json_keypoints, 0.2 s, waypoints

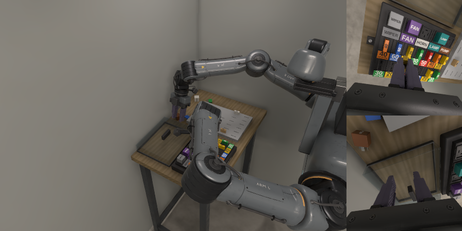R 677 -133 96, 4 29 -96, -97 24 4, 39. L 475 52 120, 9 -24 -97, 3 -97 25, 8. Base. Camera 170 738 948, 40 -66 -64, -88 -47 -7
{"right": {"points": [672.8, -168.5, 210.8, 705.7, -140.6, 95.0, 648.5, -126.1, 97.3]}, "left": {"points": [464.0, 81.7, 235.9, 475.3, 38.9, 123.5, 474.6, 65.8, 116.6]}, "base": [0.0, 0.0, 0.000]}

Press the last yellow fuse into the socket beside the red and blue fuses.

{"right": {"points": [699.8, -198.7, 184.9, 749.8, -220.1, 73.9, 705.4, -182.9, 62.4]}, "left": {"points": [434.2, 61.6, 212.0, 432.4, 51.8, 92.0, 434.6, 71.7, 92.0]}, "base": [0.0, -0.6, 0.001]}
